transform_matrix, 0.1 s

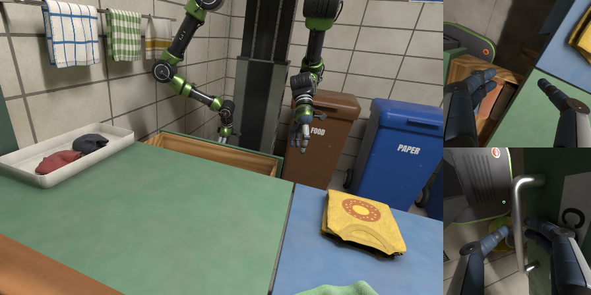R 71 -113 687, 39 0 -92, 92 0 39, 23, tips 0 -21 146, 12 20 146, -12 20 146. L 288 257 909, 16 7 -98, 91 36 18, 69, tips 0 44 145, 12 -42 147, -12 -42 147. Base. Camera 1179 264 1273, -86 -29 -43, -36 93 8
right matrix: -0.001 0.920 0.392 0.071 1.000 0.001 0.001 -0.113 0.000 0.392 -0.920 0.687; gripper: 0.023; thumb: 0.000 -0.021 0.146; index: 0.012 0.020 0.146; middle: -0.012 0.020 0.146
left matrix: -0.369 0.915 0.164 0.288 0.929 0.363 0.067 0.257 0.002 0.177 -0.984 0.909; gripper: 0.069; thumb: 0.000 0.044 0.145; index: 0.012 -0.042 0.147; middle: -0.012 -0.042 0.147
base: 0.000 0.000 0.000

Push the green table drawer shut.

right matrix: -0.001 0.920 0.391 0.071 1.000 0.001 0.001 -0.113 0.001 0.391 -0.920 0.687; gripper: 0.022; thumb: 0.000 -0.018 0.146; index: 0.012 0.018 0.146; middle: -0.012 0.017 0.147
left index: 0.012 -0.043 0.147; middle: -0.012 -0.043 0.147
